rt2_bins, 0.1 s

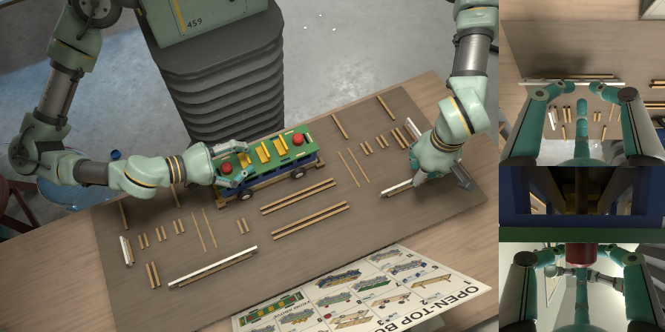R 374 -48 147, 1 94 -33, -87 18 46, 36, tips 0 -32 146, 26 16 146, -14 8 142. L 562 307 92, 0 0 -100, 50 -87 0, 26, tips 0 21 147, 18 -10 147, -18 -11 147. Base. Camera 781 -131 914, -44 9 -89, 38 92 -9

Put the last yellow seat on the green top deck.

0 128 129 127 128 128 128 217 128 128 128 128 128 128 128 128 128 128 128 128 128 128 128 208 128 128 128 128 128 128 128 128 128 128 128 128
